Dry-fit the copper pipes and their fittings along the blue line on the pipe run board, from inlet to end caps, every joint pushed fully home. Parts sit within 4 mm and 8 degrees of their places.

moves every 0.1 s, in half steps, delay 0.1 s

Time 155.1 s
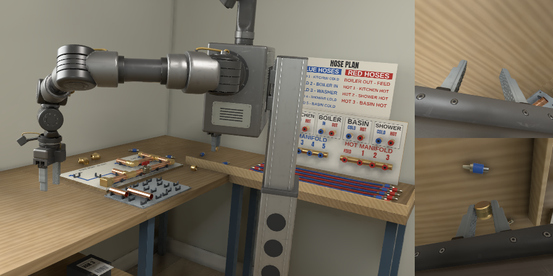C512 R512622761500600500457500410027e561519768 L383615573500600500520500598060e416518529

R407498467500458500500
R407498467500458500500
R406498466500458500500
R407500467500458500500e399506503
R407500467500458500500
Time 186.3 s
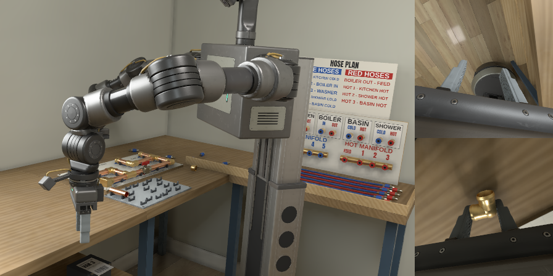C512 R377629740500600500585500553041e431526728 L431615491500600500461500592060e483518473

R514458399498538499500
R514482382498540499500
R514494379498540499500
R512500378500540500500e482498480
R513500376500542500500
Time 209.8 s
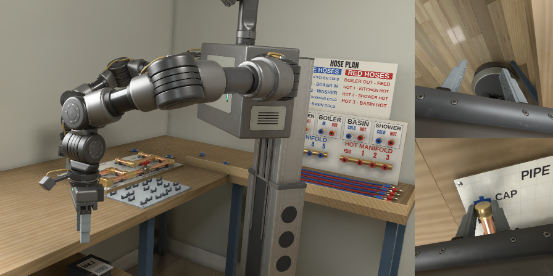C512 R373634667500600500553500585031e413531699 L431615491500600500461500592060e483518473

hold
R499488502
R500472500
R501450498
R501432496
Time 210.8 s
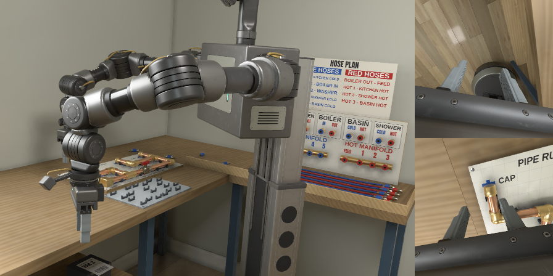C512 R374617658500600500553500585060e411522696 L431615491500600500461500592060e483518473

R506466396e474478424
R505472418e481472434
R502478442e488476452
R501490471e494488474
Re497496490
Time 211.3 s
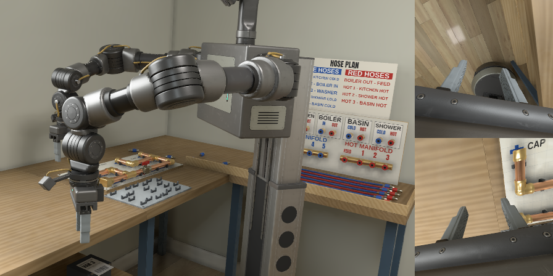C512 R374610637500600500553500585060e407517683 L431615490500600500461500592060e483518473

hold
hold
hold
hold
hold
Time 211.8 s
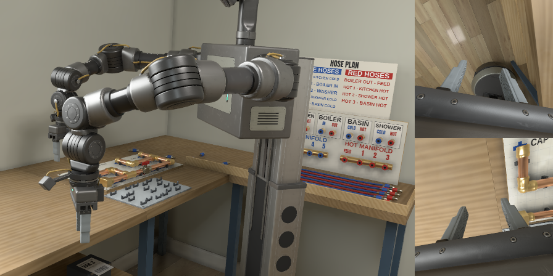C512 R374610637500600500553500585060e406516682 L431615491500600500461500592060e483518473

hold
hold
hold
hold
hold
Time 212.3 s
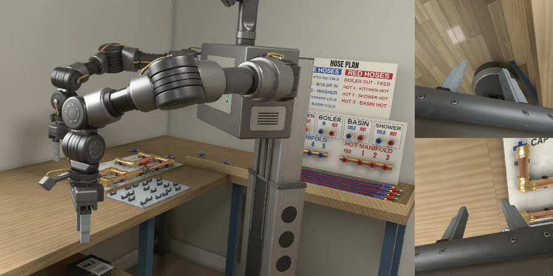C512 R374610637500600500553500585060e406516682 L431615491500600500461500592060e483518473

done
